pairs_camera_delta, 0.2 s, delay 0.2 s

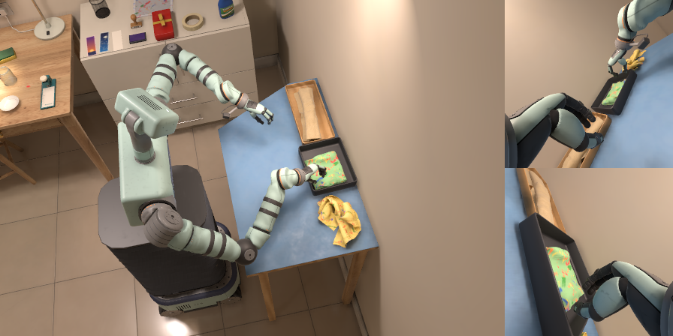R 253 38 1774, 50 43 75, 68 -74 -3, 23, tips 13 21 104, 18 57 105, 4 57 105. L 53 -186 1854, 44 56 70, -85 0 53, 20, tips 13 -23 105, 18 -56 105, 3 -55 105. Base. Camera 1616, -9 -52 -85

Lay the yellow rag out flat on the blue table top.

R: position x=-12 y=-7 z=-32 rotation rx=-0.4 ry=-0.2 rz=+0.2 grip=-1 thumb thumb_x=+0 thumb_y=-1 thumb_z=+0 index index_x=+0 index_y=+0 index_z=+0 middle middle_x=+0 middle_y=+0 middle_z=+0 | L: position x=+0 y=+0 z=+0 grip=-1 thumb thumb_x=+0 thumb_y=+0 thumb_z=+0 index index_x=+0 index_y=+0 index_z=+0 middle middle_x=+0 middle_y=+0 middle_z=+0 | base forward=+0 left=+0 turn_left=+0.0
